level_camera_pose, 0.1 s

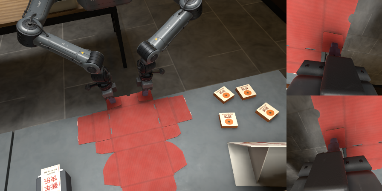R -237 987 772, 10 99 3, 22 1 -98, 0. L -66 986 811, -10 99 -2, -22 -1 98, 0. Base. Camera 1861, -6 78 63, 100 8 0
R441747443510599503522501402000 L483747453490599498478499598000 B500500500

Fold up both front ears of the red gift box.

R441748443507600501522500402000 L483748453494600499478499598000
